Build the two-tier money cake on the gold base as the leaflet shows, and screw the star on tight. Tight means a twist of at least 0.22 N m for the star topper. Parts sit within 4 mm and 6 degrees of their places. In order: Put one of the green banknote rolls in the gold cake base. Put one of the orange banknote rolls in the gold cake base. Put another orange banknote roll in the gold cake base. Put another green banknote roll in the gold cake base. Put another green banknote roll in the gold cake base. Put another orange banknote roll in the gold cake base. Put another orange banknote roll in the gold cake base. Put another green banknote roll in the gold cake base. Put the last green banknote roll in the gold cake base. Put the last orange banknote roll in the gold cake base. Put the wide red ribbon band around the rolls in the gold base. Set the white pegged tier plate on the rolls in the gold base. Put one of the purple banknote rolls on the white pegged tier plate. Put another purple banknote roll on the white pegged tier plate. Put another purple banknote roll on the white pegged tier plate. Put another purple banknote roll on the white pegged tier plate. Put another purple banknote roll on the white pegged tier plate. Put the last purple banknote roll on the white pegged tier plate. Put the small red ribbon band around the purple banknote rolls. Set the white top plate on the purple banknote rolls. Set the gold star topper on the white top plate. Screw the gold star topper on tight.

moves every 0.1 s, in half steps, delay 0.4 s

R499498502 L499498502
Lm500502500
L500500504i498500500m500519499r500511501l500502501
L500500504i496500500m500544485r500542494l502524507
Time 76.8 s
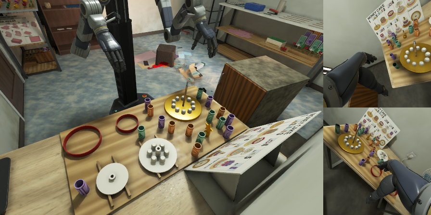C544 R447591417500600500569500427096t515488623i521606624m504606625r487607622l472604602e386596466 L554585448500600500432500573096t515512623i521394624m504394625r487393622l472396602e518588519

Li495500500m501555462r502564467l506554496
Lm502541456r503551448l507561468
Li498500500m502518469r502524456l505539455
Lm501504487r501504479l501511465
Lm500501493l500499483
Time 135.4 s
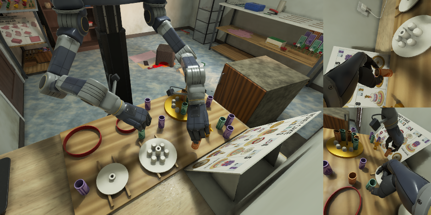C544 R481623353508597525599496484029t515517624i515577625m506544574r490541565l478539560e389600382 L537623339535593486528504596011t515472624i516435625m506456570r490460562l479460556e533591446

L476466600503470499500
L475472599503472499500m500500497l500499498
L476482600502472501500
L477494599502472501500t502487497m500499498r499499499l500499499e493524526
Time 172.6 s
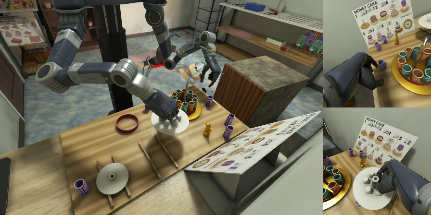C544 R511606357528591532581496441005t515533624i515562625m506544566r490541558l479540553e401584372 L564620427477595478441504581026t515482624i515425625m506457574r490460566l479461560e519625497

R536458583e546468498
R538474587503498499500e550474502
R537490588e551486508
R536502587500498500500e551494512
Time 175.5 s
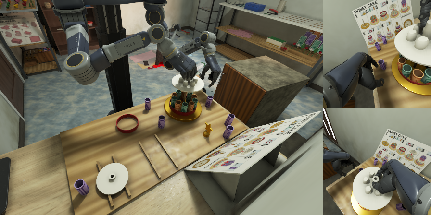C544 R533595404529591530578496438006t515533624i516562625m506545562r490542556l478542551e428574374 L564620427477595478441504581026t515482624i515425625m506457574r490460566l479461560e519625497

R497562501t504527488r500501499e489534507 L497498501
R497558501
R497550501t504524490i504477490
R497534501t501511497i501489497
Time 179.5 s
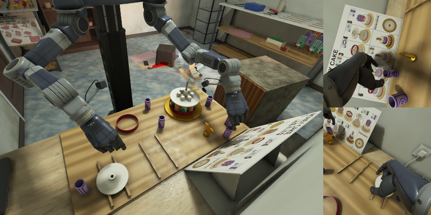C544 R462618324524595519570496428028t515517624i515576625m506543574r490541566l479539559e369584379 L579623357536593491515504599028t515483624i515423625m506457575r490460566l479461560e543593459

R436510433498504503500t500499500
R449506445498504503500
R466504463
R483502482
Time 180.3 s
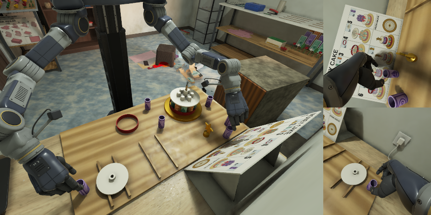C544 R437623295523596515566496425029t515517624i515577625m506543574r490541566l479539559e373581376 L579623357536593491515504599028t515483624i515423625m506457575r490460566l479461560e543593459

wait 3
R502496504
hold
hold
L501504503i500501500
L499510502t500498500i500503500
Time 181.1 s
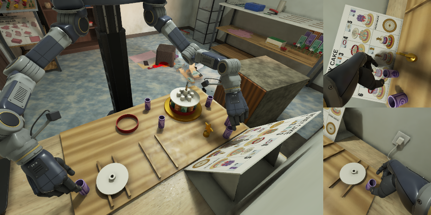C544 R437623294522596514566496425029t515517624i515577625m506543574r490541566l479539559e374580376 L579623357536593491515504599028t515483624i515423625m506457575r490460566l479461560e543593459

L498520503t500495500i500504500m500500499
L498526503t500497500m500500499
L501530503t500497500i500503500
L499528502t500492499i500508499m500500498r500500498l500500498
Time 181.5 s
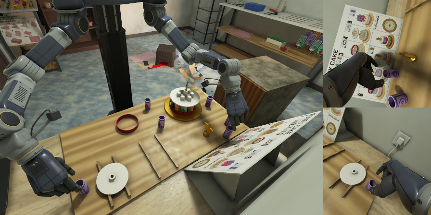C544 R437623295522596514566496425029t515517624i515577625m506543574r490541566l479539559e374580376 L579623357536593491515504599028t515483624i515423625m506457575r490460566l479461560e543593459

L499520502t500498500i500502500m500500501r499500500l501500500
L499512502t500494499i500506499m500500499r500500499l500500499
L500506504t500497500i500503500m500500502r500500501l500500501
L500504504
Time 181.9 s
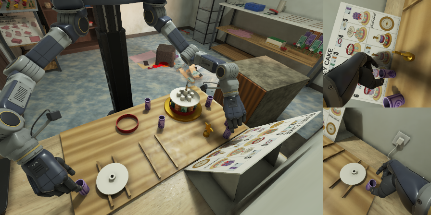C544 R437623295522596514566496425029t515517624i515577625m506543574r490541566l479539559e374580376 L579629357536593491515504599023t515480624i515427625m506457574r490460566l479461560e542595459

Lt500501500i500499500
Lt500495499i500505499m500500499r500500499l500500499
Lt500490497i501510497m500500497r500500497l501500497
L499496502t501488497i502512497
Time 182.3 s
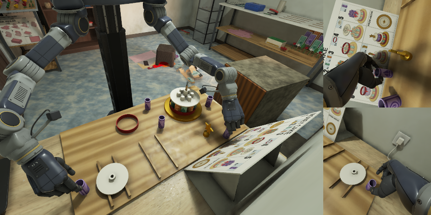C544 R437623295522596514566496425029t515517624i515577625m506543574r490541566l479539559e374580376 L579632357536593491515504599015t515474624i515432625m506457573r490460565l479461559e541597459

L499486502t501487497i502512497m500500497r500500497l501499497
L498472503m500500497r500500497
L492454514m500500497l500500498
L481438524m500500497r500500497l500500498
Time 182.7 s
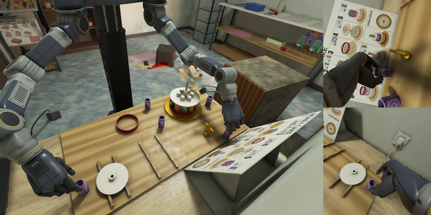C544 R437623295522596514566496425029t515517624i515577625m506543574r490541566l479539559e374580376 L579633357536593491515504599013t515473624i515433625m506457573r490460565l479461558e541597459

L467432539500502500500m500500497l500500498e516500524
L454432552
L449432560m500500497r500499498l500499498
L445432563
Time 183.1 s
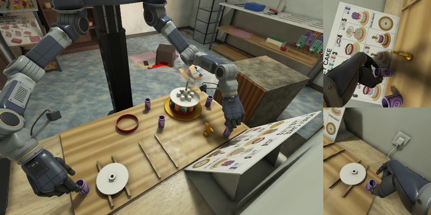C544 R437623295522596514566496425029t515517624i515577625m506543574r490541566l479539559e374580376 L578627358536593491515504599011t515472624i516434625m506457569r490460561l479460555e542596460

L443434563
L443434563502502501500m500499498r500499499l500499499
L444434564
L443432566
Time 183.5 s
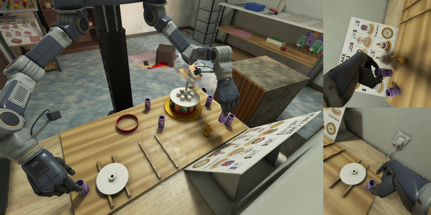C544 R437623295522596514566496425029t515517624i515577625m506543574r490541566l479539559e374580376 L569612368537592490516505599011t515471624i516434625m507457566r490460559l479460553e545598467

L443434566m500499499r499499499
L442438565502502501500e516480500
L438452567e512484503
L436468571e505494503
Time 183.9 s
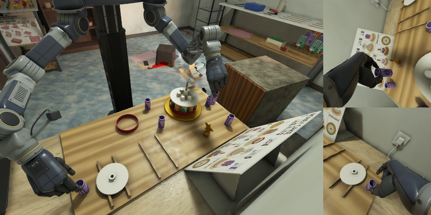C544 R437623295522596514566496425029t515517624i515577625m506543574r490541566l479539559e374580375 L557598381537592489517505598011t515471624i516434625m506456563r490459557l478458551e546599471

L435488573e507500516
L437506572502502501500e518494536
L449526560e522496553
L464542544e514504558
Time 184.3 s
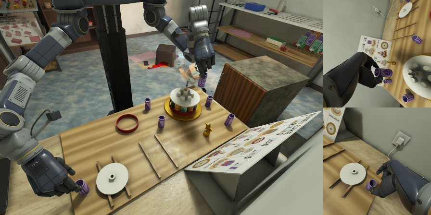C544 R437623295522596514566496425029t515517624i515577625m506543574r490541566l479539559e374580375 L544585395537592489518505598012t515471624i516434625m506455562r490458556l478458551e548597472

L479554522e495524551
L493558507e478540540
L499548502e477538530
L499530502
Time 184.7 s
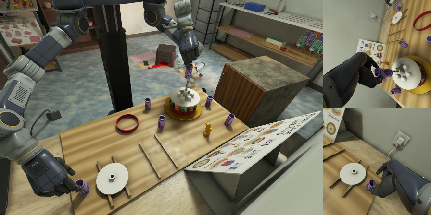C544 R437623295522596514566496425029t515517624i515577625m506543574r490541566l479539559e374580375 L531586409537592489519504598012t515471624i516434625m506455562r490458556l478458551e551596480

L498514503
hold
hold
Lt502489497r500499499
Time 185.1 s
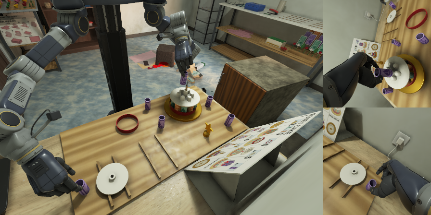C544 R437623295522596514566496425029t515517624i515577625m506543574r490541566l479539559e374580375 L528598412536593489519504598012t515471624i516434625m506455562r490458556l478458551e548603489

hold
hold
hold
hold
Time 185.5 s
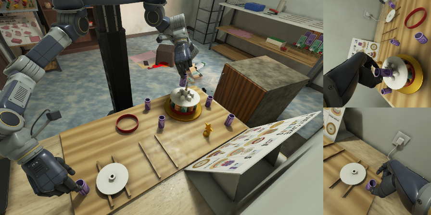C544 R437623295522596514566496425029t515517624i515577625m506543574r490541566l479539559e374580375 L528599412536593489519504598012t515471624i516434625m506455562r490458556l478458551e547604490

L503500502
hold
hold
hold
R498504503t500501500i500499500 L500506504
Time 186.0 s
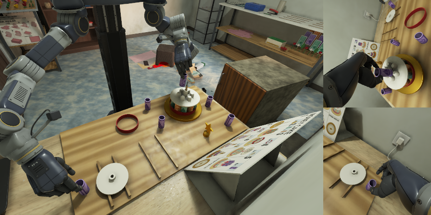C544 R437623295522596514566496425029t515517624i515577625m506543574r490541566l479539559e374580375 L528599412536593489519504598012t516472624i516434625m506455562r490457556l478458551e547604490

R498510503t500502500i500497500 L500514504
R501518503t500505500i500496500 L500526504
R501526503t500503500 L501536503
R501528503t500503500i500497500e504506500 L501540503
R501526503t501507499i501492499m500500498r500500498l500500498 L501536503t501492498i501508498
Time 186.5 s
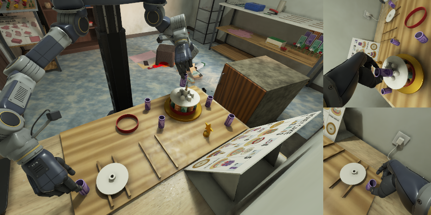C544 R437623295522596514566496425029t515517624i515577625m506543574r490541566l479539559e374581376 L529600412536593489519504598012t516472624i516434625m506455562r490457556l478458551e546605491

R499518502t500501500i500498500m500500501r500499500l501500500 L499524502t500497499i500503499
R501512503t500506499i500494499m500500499r500500499l500500499 L499514502t500501500i500499500
R501506503t499502501i499497501m500500502r500500501l500500501 L501506503t500502500i500498500
R501504503l500500501 Lt500503500i500497500
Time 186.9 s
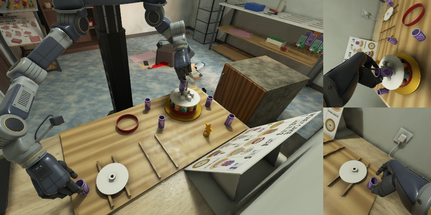C544 R437629295522596514566496425023t515520624i515573625m506543574r490541566l479539559e375583376 L529607412536593489519504598012t516472624i516434625m506455562r490457556l478458551e541610496

R499500502t500497501i500500501
Rt501504499i501496499m500501500
Rt501513497i502488497m500500497r500500497l500500498 Lt500503500i500499500m500501505r500502504l501502503
R501496503t501517496i502484495l501500497 Li500498501m500502507r500501504l500501503
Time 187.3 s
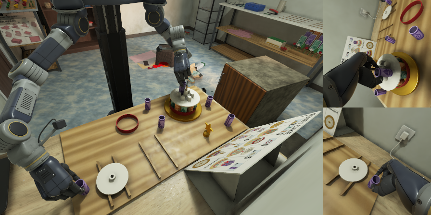C544 R437632295522596514566496425015t515525624i515567625m507543573r490540565l479539558e375584376 L529611412536593489519504598015t516473624i516432625m506455562r490457556l478458551e538613498

R501486503m500500497r500500497 L501488503m500502508r500502507l501502506
R501474505m500500497r500500497l501501497 L501472503t499501501m500500506l500501504
R508460514m500500497r500500497 L503452502501498503500t499501501i499499500m500500505r500500504l500500503
R521452527m500500497l500500498 L513434501501496505500t499501501i499499500r500500502l500500502
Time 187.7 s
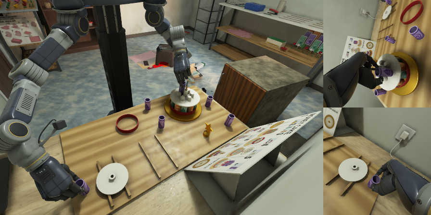C544 R437632295522596514566496425014t515526624i516566625m507544574r490540565l479539559e375584376 L529611412536593489519504598018t516476624i516430625m506455563r490458557l478459552e538613498

R536456548m500500497r500500497l500500498 L529420499502490513500t500501500r500500502e551438459
R551466566 L543416498503484518500t500502500i500499500
R561472577m500500497r500501497l500501498e478498510 L554430500503482523500i500499500r500500502l501500501
R565474582500500500500e485496505 L559454499500480526500t500502500i500498500r500500501e525464497
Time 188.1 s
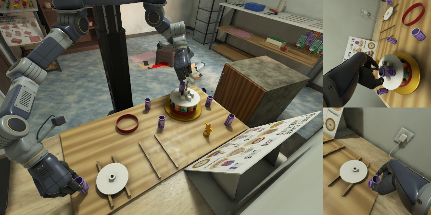C544 R437629295522596514566496425012t515527624i515564625m507543570r490540562l479540556e374583376 L529607412536593489519504598020t515478624i516428626m506457572r490460563l478461557e542609494

R565476582m500500497l500501498e493496503 L564498499499478528500e506494520
R565476582m500501498r499501499e501496498 L567540498499476528500t500502500i500498500
R565476582e509494494 L566570500498476527500
R565476582e513492489 L566582500496478526500i500499500
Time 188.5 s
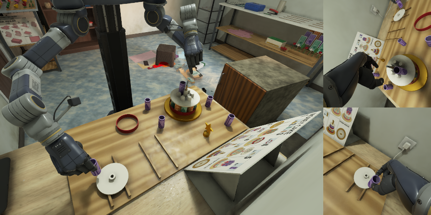C544 R448620308522597514566496425012t515527624i515564625m507543566r490540558l479540553e368582379 L537589412524597494508504600023t515480625i515427626m507457574r490460565l478461559e552597486

R565476582m500501499r500502499l500501500e521490485 L564586499496478526500i500499500
R565476582e528488482 L564586499496478526500t500501500i500499500
R565476582e536488480 L561582500493478524500i500499500
R565476582e541488478 L556576501492480521500t500501500i500499500
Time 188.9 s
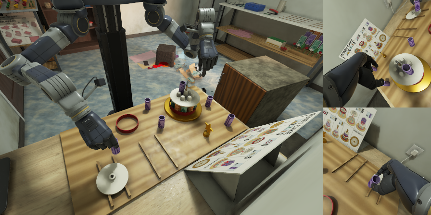C544 R462615326522597513566496425012t515527624i515564625m507544563r490542557l478541551e367581379 L551595411504600496489504599026t515482625i515425626m506457574r490460566l479460559e550601492

R563476581 L539556501495484516500
R563476581 L525534501496490510500
R563476581e563484477 L511514502
R563476581e574480479 L502502501498498499500
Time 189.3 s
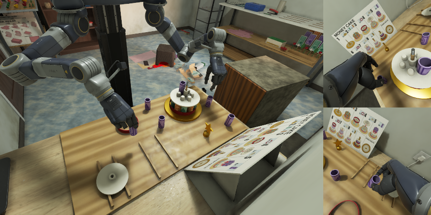C544 R476610344522597513566496425013t515527624i515564625m507545562r490543556l478542551e372579375 L564614411485598492472504596027t515483625i515424626m506457574r490460566l479460559e541611497

R563476581e579480482
R563476581e583480487 L497498501500500500500
R563476581e587480492
R563478581e594476499
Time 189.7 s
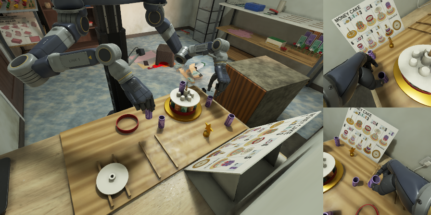C544 R490605362522597514566496425013t515527624i515564625m507545562r490543556l478542551e385576371 L570623411477596487465504593028t514483625i515423626m506457574r490460566l479460559e538613498

R563476581e597474506
R563476581e593480512
R559478576e589482519
R553478570e581482524
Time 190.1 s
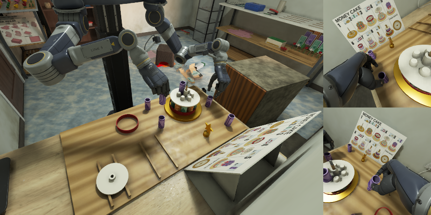C544 R505600379522597514566496425013t515527624i515564625m507545562r490543556l478542551e403571368 L570623410477596487464504593028t514483625i515423626m506457574r490460566l479460559e538613498

R538484553e560484520
R522490532
R509494515
L497498501
